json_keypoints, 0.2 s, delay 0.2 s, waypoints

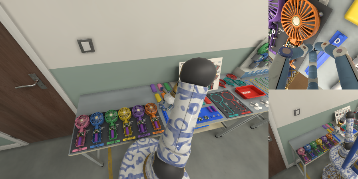R 427 -162 70, 3 37 -93, -5 -93 -37, 7, tips 0 -10 146, 12 5 147, -11 5 147. Base. Camera 40 134 730, 67 -14 -73, -20 -98 0
{"arm": {"points": [423.1, -206.5, 181.4, 427.5, -149.2, 75.1, 426.0, -174.4, 65.0], "thumb": [0.0, -10.2, 145.6], "index": [11.5, 5.2, 146.8], "middle": [-10.8, 5.0, 146.6]}, "base": [0.0, 0.0, 0.000]}

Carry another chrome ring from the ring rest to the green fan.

{"arm": {"points": [409.4, -108.3, 184.3, 413.1, -52.0, 77.7, 411.7, -74.0, 68.7], "thumb": [0.0, -11.2, 146.6], "index": [10.2, 5.9, 146.5], "middle": [-9.4, 5.8, 146.3]}, "base": [0.0, -0.1, 0.000]}
